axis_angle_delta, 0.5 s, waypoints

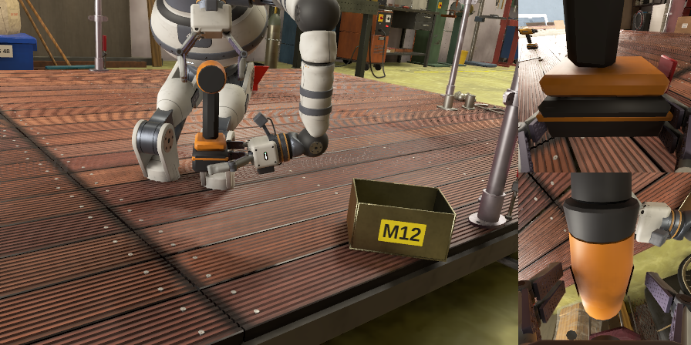R 392 134 357, 37 17 -91, -27 96 7, 106. L 388 138 171, 26 -93 -26, -97 -26 -3, 111. Camera 1411 398 502, -94 -14 -31, -17 98 9

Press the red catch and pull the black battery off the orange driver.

right position: -0.6 -0.3 1.1; rotation: -0.90 0.35 0.25 0.1; gripper: 12.0
left position: 0.0 0.0 0.5; rotation: -0.97 0.24 -0.01 0.7; gripper: 10.2
